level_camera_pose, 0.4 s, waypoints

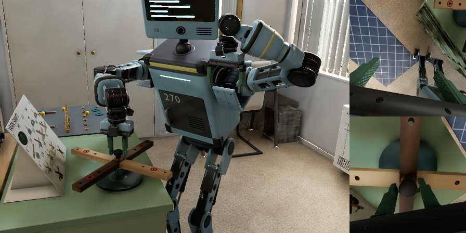R -203 527 1169, 0 100 -1, 98 0 -21, 42. L 178 275 1171, -1 100 0, -78 -1 62, 110. Base. Camera 643, 0 31 95, 100 -1 0
R449632542500600499598500479042 L544569543499600500422499562110 B500500500

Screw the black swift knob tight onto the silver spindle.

R449632542500600500598500483022
